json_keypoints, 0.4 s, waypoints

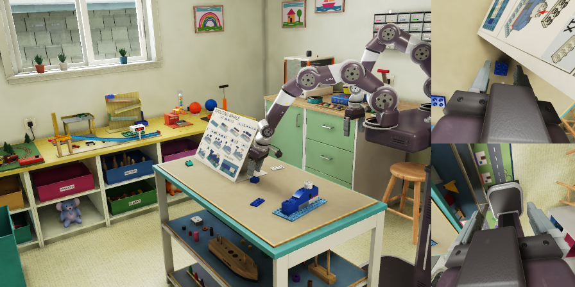R 349 -22 165, 0 0 -100, 0 -100 0, 94. L 454 523 63, 29 10 -95, 33 -94 0, 49. Base. Camera -860 1507 731, 82 -49 -31, -53 -85 -5
{"right": {"points": [349.0, -21.7, 285.0, 349.1, 35.4, 165.0, 349.1, -78.6, 165.0]}, "left": {"points": [418.3, 511.2, 177.3, 464.9, 490.7, 63.2, 442.2, 555.9, 63.1]}, "base": [0.0, 0.0, 0.000]}

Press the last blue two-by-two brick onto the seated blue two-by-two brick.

{"right": {"points": [348.8, -21.3, 285.2, 349.0, 35.5, 165.1, 349.0, -78.5, 165.2]}, "left": {"points": [415.5, 510.6, 177.2, 462.2, 490.1, 63.2, 439.4, 555.2, 63.1]}}
